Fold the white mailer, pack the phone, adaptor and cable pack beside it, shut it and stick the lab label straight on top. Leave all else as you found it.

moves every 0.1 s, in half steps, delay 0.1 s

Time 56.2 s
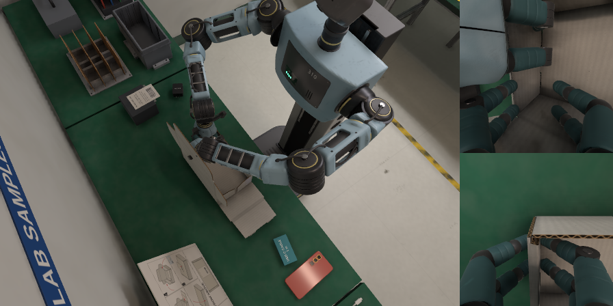C566 R482768382500600500559500419008t519489627i519512630m481512629r481488627e473707458 L472757364471588538552548429043t518528631i519469632m481469632r481528631e552678315

R502500498t500483504i500517501m500517501r500484503 Li500511499m500511499
R500480500498500498500t500484504i500517501m500517501r500484503 Li500512499
R498442502495500497500t500492502i500514500m500509501r500491502 Li500512499m500511499
R495420505490500494500i500503500m500502500 Li500513499m500512499
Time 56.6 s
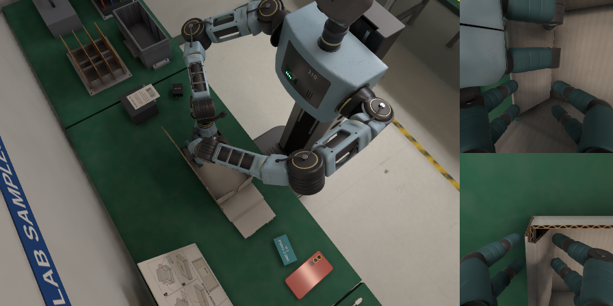C566 R482766382500600500559499420042t519472631i519529631m481529631r481474630e473707458 L472757364471588539552548429042t518528631i519469631m481470631r481528631e552678315

R492424512483500488500t500501500i500498500m500498500
R488448519477500481500i500495500 Li500513498m500512498
R487470524472500478500
R485486526470500476500
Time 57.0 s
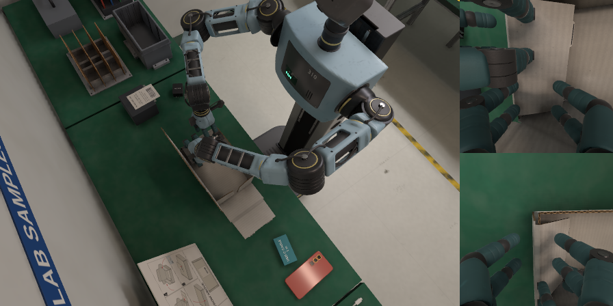C566 R481754384507599489559487420042t519472631i519530631m481529631r481472631e472704464 L472757365471588539552548429042t518528631i519470631m481470631r481528631e551678315

R485494526468500475500 Li500513498m500512498
R486504522473500480500 Li500513498m500512498
R491516512483500488500 Li500513498m500512498
R495526505 Li500513498m500512498
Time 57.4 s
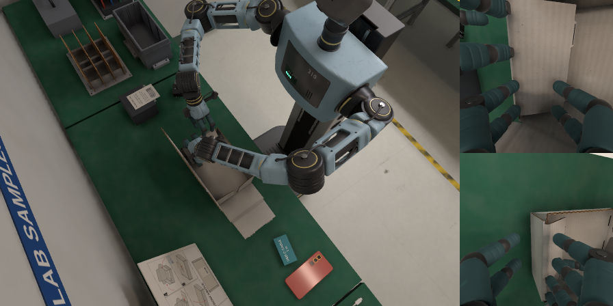C566 R479754388520594473556467424040t519472631i519528631m481529631r481472631e475703477 L472757365471588539552548429041t518528631i519471631m481471631r481528631e551678315

R496530501 Li500513498m500512498
R498528500
R498526502 Li500513498
R497528505
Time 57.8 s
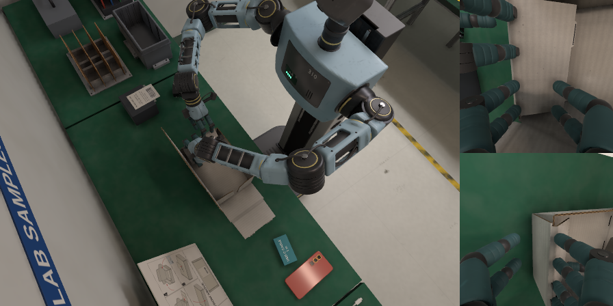C566 R479757388521593471556464425042t519472631i519530630m481531631r481472631e476704480 L472757365471588538552548429040t518528631i519472631m481472631r481528631e551678315

R497528505i500497501m500497501
R497528503i500495501m500495501 Li500512499m500511499
Ri500492501m500492501
Ri500490501m500490500
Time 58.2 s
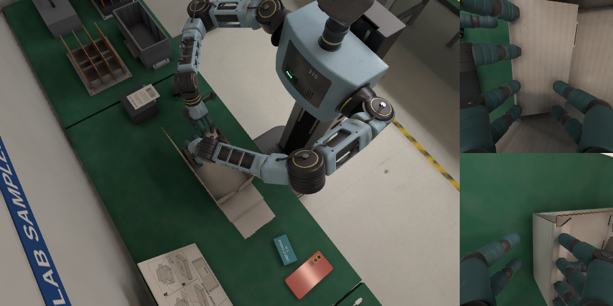C566 R479758388522592469555462426046t519472631i519535631m481535631r481472631e477705481 L472757365471588538552548429039t518528631i519473631m481473631r481528631e551678315

Ri500489501m500489500 Lm500510499
Ri500488501m500488500 Li500511499
Ri500486500m500487500
R498524502t500505500i500496500m500496500r500505500 Li500511499m500509499
R498512500i500499500m500499500
R500500500t500505500i500501500m500500499 Li500510499
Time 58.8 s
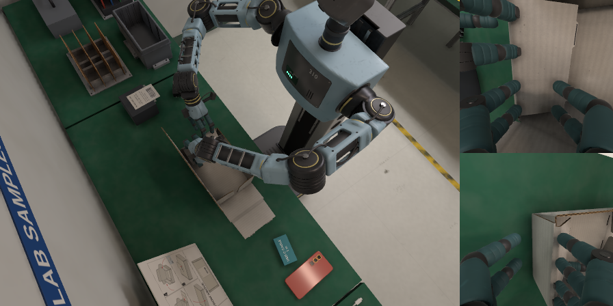C566 R479758388522592468555461426044t519475631i519535631m481534631r481474631e477705481 L472757364471588538552548429039t518528631i519473631m481473631r481528631e551678315

R503486495t500504500m500499500r500505500
R508478488t500503499i500494500m500494500r500505499
R516478472510502506500t500504498i500491499m500491499r500507498 Lm500509499
R523488458515502511500t500506498i500488498m500489498r500509497e481498437 Lm500509499
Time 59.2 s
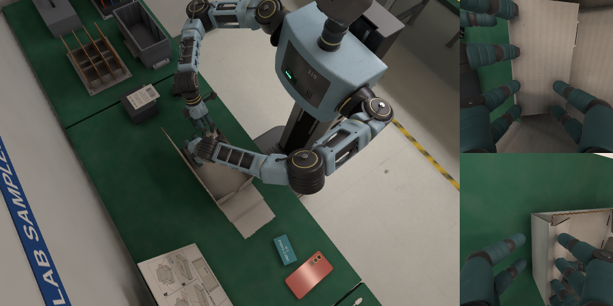C566 R479755388521593471555464425037t519480630i519533631m481532631r481479630e476704480 L472757365471588539552548429040t518528631i519472631m481472631r481528631e552678315

R523506458524500517500t500500501i500496500m500497500r500500501 Li500510499
R519518465530500522500t500498502i500496501m500497501r500497502 L504522499
R512528479532500525500i500497501m500498501 L504514499m500509499
R507536486532500525500m500497501 L502508502m500509499
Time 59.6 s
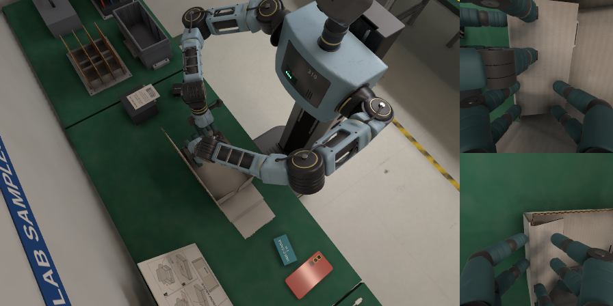C566 R483756382512598484558480421029t519481631i519525631m481526630r481481631e473705468 L472757365471588539552548429040t518528631i519472631m481472631r481528631e551678315

R505546493527500520500i500496500m500496500 L502500502
R503554497520500516500t500503499i500497499r500504499 L502496502m500508499
R502544500t500506498i500492498m500493498r500509497 L502496502i500508499
Rm500493498 Li500507499m500505499
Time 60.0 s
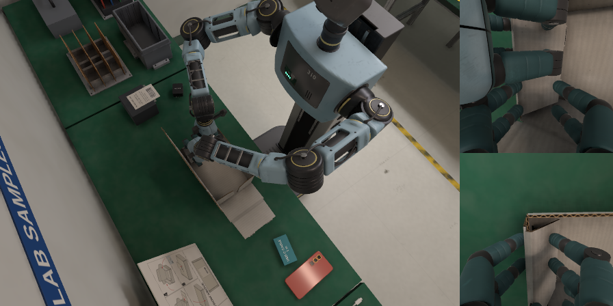C566 R483763380501600498559498419026t519481631i519523631m481523631r481481631e473706458 L472756365472589537552546429037t518528631i519475631m481475631r481528631e551677316

Rm500492498 Li500505499m500504499
Rt500506498i500491498m500492498r500509497 Li500503499m500502499
Rt500507498i500490498m500491498r500511497 Lm500496500
Rt500508498i500489498m500490498r500512496 Li500495500m500494501
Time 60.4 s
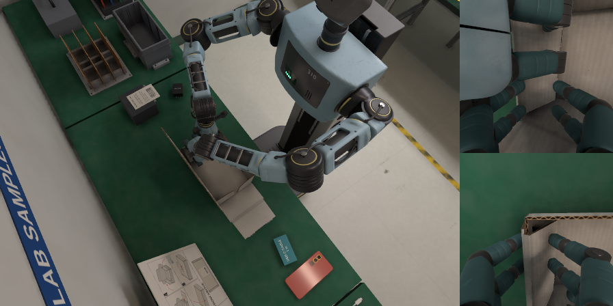C566 R483764380500600499559499419024t519481630i519522630m481522630r481481630e473707457 L472756365473589537553545428033t518528631i519479631m481478630r481528631e551676316

Ri500488497m500489497r500513495 Li500493501m500494501
Rt500509497i500487497m500487497r500515495
Rt500510497i500486496m500486496r500516495 L500502500i500496500
Ri500485496r500516494
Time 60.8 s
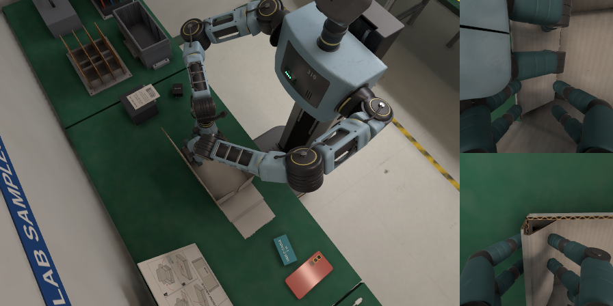C566 R483764381500600499559499419023t519482630i519521629m481521630r481482630e473707457 L472756365473589537553545428039t518528631i519473631m481473631r481528631e551676316

Ri500486496
Rm500487497r500515495
Rt500509497i500487497m500488497
Rr500514495
Ri500488497
R502514502t500516494i500478492m500478492r500524490
Ri500476491m500477491r500525489
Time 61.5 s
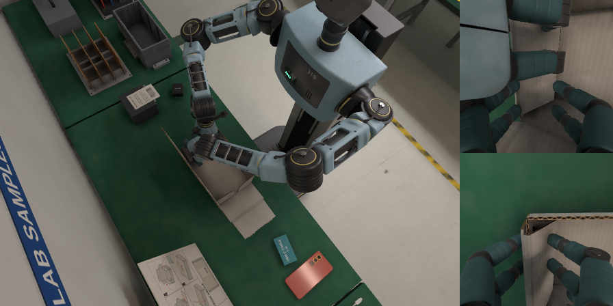C566 R483764381500600499559499419022t519482630i519520629m481521630r481482630e473707457 L472756365473589537553545428040t518528631i519472631m481472631r481528631e551676316

R501514504502500500500t500517493i500476490m500476490r500526488
R499514506t500517493i500475490m500476490r500527487
R498514509t500518493i500474489m500475489
R496512509t500518492i500473488m500473488r500528486
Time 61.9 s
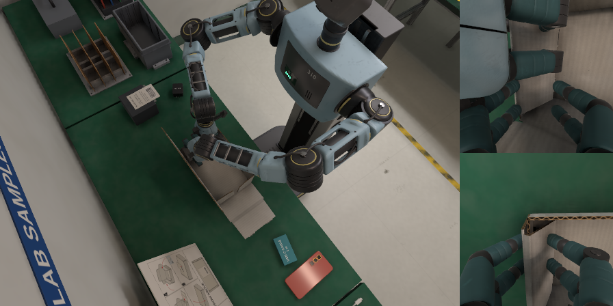C566 R483764381500600499559500419020t519483630i519520629m481520629r481483630e473707457 L472756365473589537553545428040t518528631i519472631m481472631r481528631e551676316

R496512509t500519492i500472487m500472487r500529485
R496512509i500470486m500471486r500529484
R496514509t500519491i500469485m500470485r500530483
R496518509t500520491i500468484m500469485r500531483
R498522509m500468484r500532482
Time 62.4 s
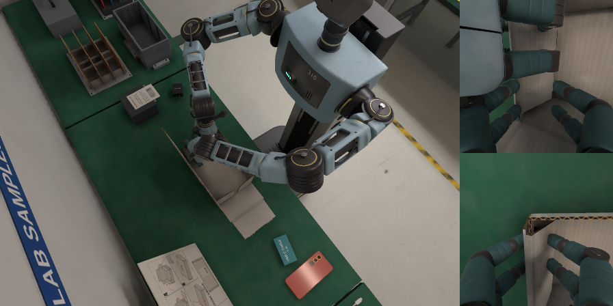C566 R482764381500600499559499419019t519485629i519520629m481520629r481485630e473707458 L472756365473589537553546428040t518528631i519472631m481472631r481528631e551676316

R498526509t500521490i500466483m500467483r500533481
R498530509t500522489i500465482m500466482r500533480
R498532509i500465481m500465481r500534479
R498534509t500523489i500464480m500464480r500535478
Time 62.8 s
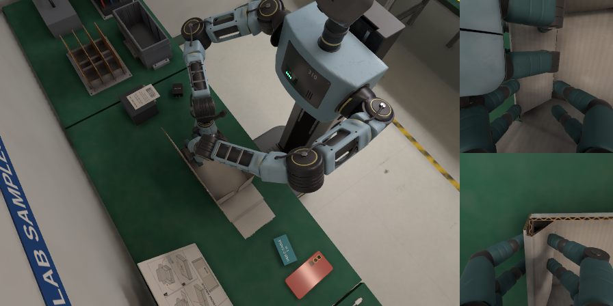C566 R482764381500600499559499419018t519485629i519520629m481520629r481485629e473707458 L472756365473589537553546428040t518528631i519472631m481472631r481528631e551676316

Rt500523488i500463479m500463479r500536477
Rt500524487i500462478m500463478r500536476
Ri500461477m500462477r500537475
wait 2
R498524509510500506500
